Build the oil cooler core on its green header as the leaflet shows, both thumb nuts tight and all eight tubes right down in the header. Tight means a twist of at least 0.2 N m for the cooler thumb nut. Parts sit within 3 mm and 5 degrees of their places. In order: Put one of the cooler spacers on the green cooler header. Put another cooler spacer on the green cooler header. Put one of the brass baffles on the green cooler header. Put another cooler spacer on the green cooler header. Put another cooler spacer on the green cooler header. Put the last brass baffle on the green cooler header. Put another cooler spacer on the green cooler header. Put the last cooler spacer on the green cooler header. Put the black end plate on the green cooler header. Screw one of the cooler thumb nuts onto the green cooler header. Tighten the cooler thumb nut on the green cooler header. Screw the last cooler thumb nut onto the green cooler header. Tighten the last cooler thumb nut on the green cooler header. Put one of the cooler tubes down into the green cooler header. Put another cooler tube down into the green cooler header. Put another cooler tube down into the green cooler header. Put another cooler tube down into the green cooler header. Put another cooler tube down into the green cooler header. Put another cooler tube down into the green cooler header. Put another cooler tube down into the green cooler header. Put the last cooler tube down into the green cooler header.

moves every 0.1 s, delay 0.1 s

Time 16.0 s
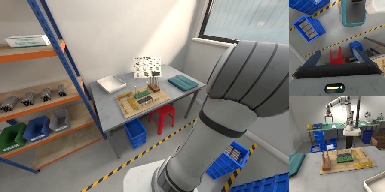C540 R600608347500600500403500478110e540522281

hold
B502500501
B508500503
B516500507
B524500512
B531501517
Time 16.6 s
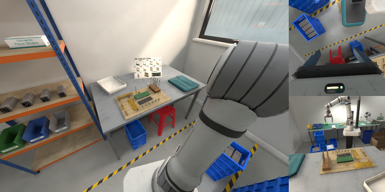C540 R600608347500600500403500478110e540522281

B538501521
B543501523
B547501526
R499500501 B549501528
B551502530
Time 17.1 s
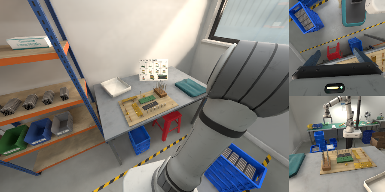C540 R600608347500600500403500478110e541522278

B551502531
B549502528
B544503526
B540503523
B535504517
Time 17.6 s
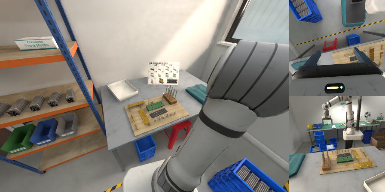C540 R600608347500600500403500478110e540522280

R501500499 B528504512
B520504506
B512504500
hold
hold
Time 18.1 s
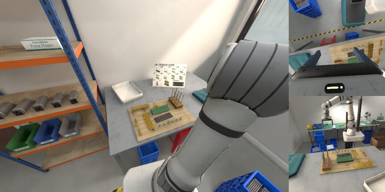C540 R600608347500600500403500478110e540522281

hold
hold
R498504504499498500460 B500500500
R495509507498495500460
R490518515497489499460
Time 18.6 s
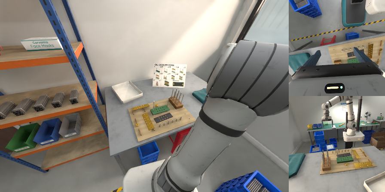C540 R599610349500600499403500474104e541523282

R487525520496483498460
R484530524493476497460
R483533527492471495460
R483535528492467494460
R484535527492464492460
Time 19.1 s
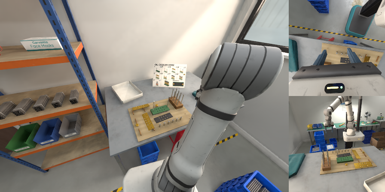C540 R591627362511599488426500433059e544526296

R486536527493462491500
R487538526495461490500
R489540524496462489500
R491541523498463489500
R493544520500465489500
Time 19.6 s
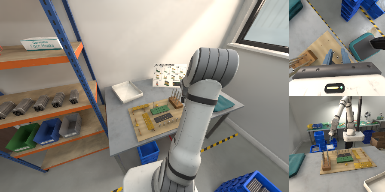C540 R584648375537593495489500401028e542532311

R495545517501468490500
R496542512502474492500
R497537508502480494500
R498527504502487496500
R500517502502493498500
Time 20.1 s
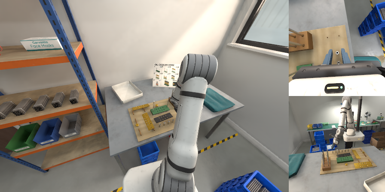C540 R581669381547587516533500406028e542539323

R501508500
hold
R500500499500500500500
hold
R500500500
R500505500
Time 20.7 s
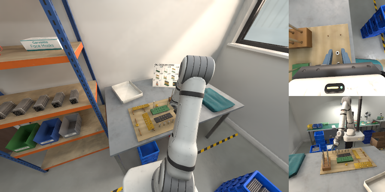C540 R581672381547587518535500406028e543540325

R500511499
R500517499
R501520499
R501517500
R500511500
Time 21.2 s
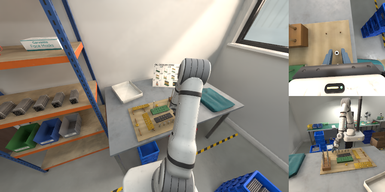C540 R582680381547587518535500406028e544545331

R499505500
hold
R500500500
R500500499500500500479
hold
hold
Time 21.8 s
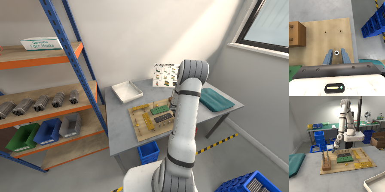C540 R581682381547587518535500406020e544546332

hold
hold
hold
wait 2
R501493500
R500485500
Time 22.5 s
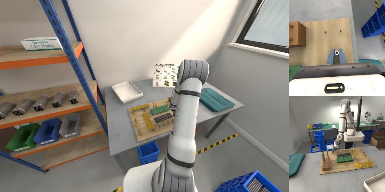C540 R581681381547587518535500406013e544546331

R499474501
R498465502
R493459508
R488457516
R481461524
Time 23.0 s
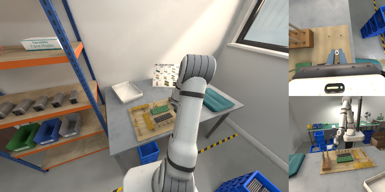C540 R579662385547586518535500406013e539536320

R477466530
R475470533
R474471534
R474472534
R474473533
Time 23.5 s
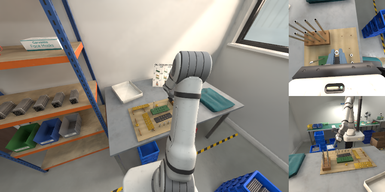C540 R566646401547586518535500406013e532536319

R477478529
R481484524
R488493517
R493502510
hold
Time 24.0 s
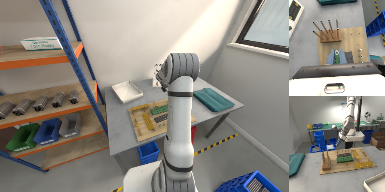C540 R556638413547586518535500406013e529538324

R499500501
R500499500
hold
R500501500
R501502500
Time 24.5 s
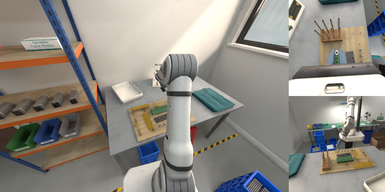C540 R556639414547586518535500406013e528539324

R501504500
R500507500
R500509500
R500513500
R500518500
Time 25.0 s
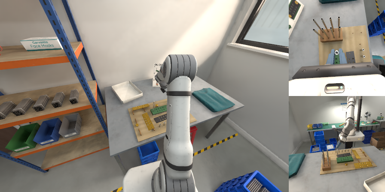C540 R556642414547586518535500406013e528540326

R500525500
R500532500
R500534500
R500534500
R500533500
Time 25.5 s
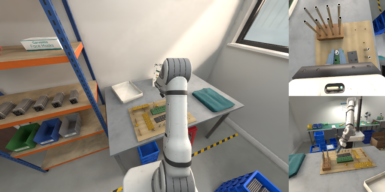C540 R556660414547586518535500406013e528547334

R500533500
R500530499
R500526499
R500518499
R500511500
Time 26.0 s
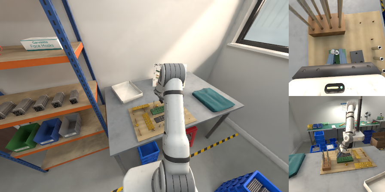C540 R556674414547586518535500406013e529554342

R500505500
hold
hold
R500500500500500500515
hold
hold
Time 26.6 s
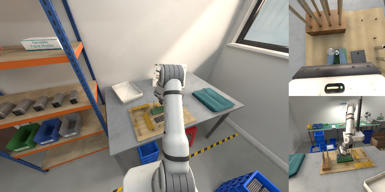C540 R556676414547586518535500406015e528555343

hold
hold
hold
R498496499
R495490498
R491483496
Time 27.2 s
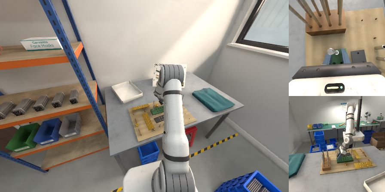C540 R555674414547586518535500406028e528554341

R487476493
R488478488
R492487480
R497497470
R501503460
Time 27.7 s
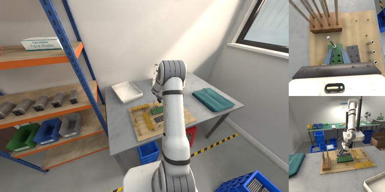C540 R550666407547586518535500406028e525545333

R503507452
R503509448
R502509448
R502509451
R502507461
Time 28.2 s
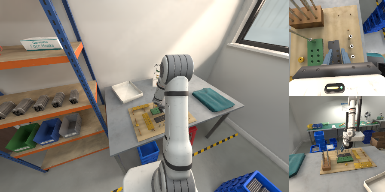C540 R551671378547586518535500406028e526538323

R502505474
R501503485
R501501494499500500500
hold
hold
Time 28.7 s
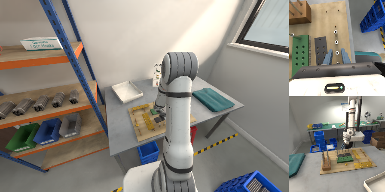C540 R552672370547587518535500406028e526536321

hold
R499505500
R499511500
R500517500
R500519500
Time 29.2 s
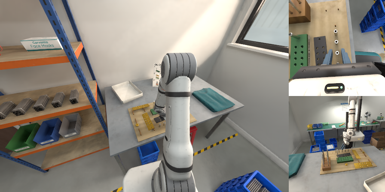C540 R552675370547587517535500406028e526539325

R500516500
R500511500
hold
R500501500
hold
